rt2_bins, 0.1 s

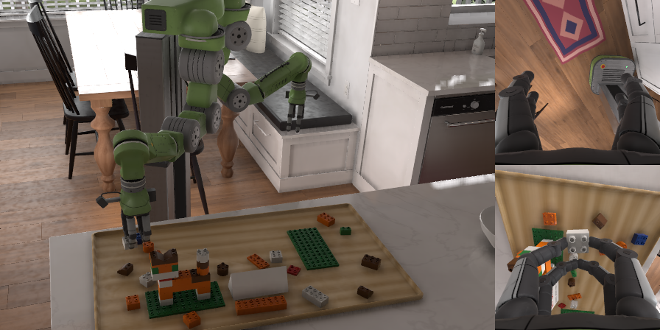R 40 -669 153, 0 -1 -100, -56 83 -1, 24, tips 18 -19 146, 18 21 146, -18 5 140, -18 -5 140. L 315 396 73, 0 0 -100, 0 -100 0, 126, tips 18 74 147, 18 -74 147, -18 -74 147, -18 74 147. Base. Camera 529 -1779 982, -17 87 -46, 98 20 3

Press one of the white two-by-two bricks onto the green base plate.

0 148 136 134 128 129 127 236 128 128 128 128 128 128 128 128 128 128 128 128 128 128 128 128 128 128 0 128 128 128 128 128 128 128 128 128 128 128 128 128 128 128
